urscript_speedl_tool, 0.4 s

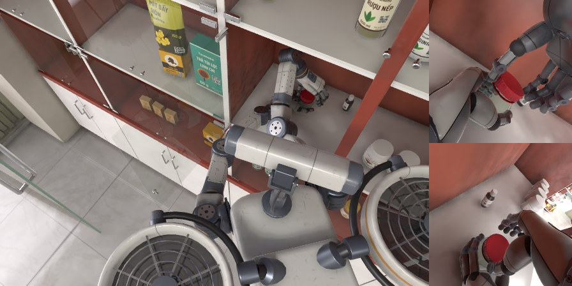R 309 1066 804, 1 100 0, 92 -1 -38, 70, tips 12 3 124, 21 87 125, 4 88 126, -13 88 122, -27 89 109. L 321 1115 800, 96 22 -17, -17 -1 -98, 40, tips 16 -18 123, 21 -74 124, 5 -74 124, -12 -77 121, -27 -83 109. Camera 2466, -5 87 49, 100 6 0

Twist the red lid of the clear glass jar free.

speedl(in_tool([0.002, -0.001, 0.000, 0.00, 0.00, 0.14]), a=5) # right
rq_move(95) # right
set_thumb([-0.003, -0.007, -0.001]) # right
set_index([0.000, -0.017, 0.000]) # right
set_middle([-0.002, -0.017, -0.001]) # right
set_ring([0.000, -0.017, 0.000]) # right
set_little([0.000, -0.005, 0.000]) # right
speedl(in_tool([0.000, 0.000, 0.000, 0.00, 0.00, 0.00]), a=5) # left
rq_move(186) # left
set_thumb([0.000, 0.000, 0.000]) # left
set_index([0.000, 0.000, 0.000]) # left
set_middle([0.000, 0.000, 0.000]) # left
set_ring([0.000, 0.000, 0.000]) # left
set_little([0.000, 0.000, 0.000]) # left
